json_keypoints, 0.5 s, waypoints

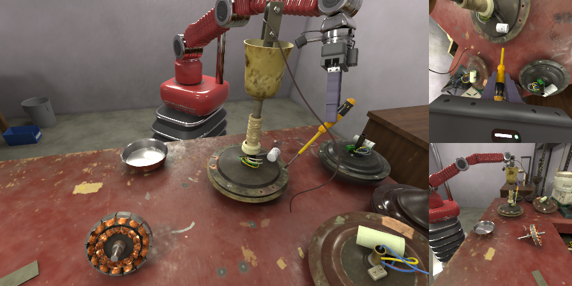R 447 751 230, 36 26 -89, -93 15 -33, 23. Camera 1030 728 479, -73 -39 -57, -50 87 4
{"arm": {"points": [403.4, 719.7, 337.2, 466.7, 747.7, 236.9, 427.1, 754.0, 222.7]}}

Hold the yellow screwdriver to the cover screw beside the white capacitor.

{"arm": {"points": [400.0, 718.1, 333.4, 452.5, 747.6, 229.1, 433.9, 750.5, 222.5]}}
